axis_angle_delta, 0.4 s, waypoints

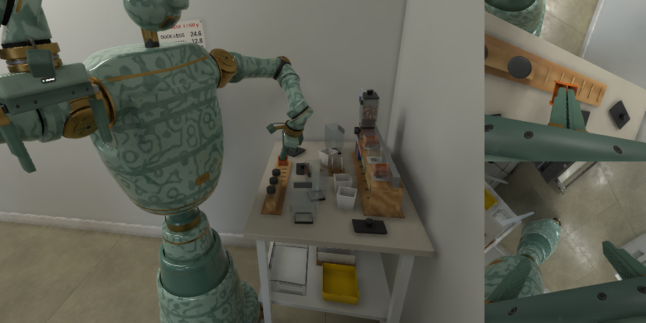R 249 -341 456, 0 0 -100, 0 -100 0, 110. L 210 369 118, -40 8 -91, -50 82 29, 1. Base. Camera 730 -490 610, -58 68 -45, 79 61 -10

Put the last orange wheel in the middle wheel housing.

right position: 0.0 0.0 0.0
left position: 5.4 2.1 3.4; rotation: 0.35 -0.32 0.88 30.0; gripper: 0.0
base: 0.0 0.0 0.0
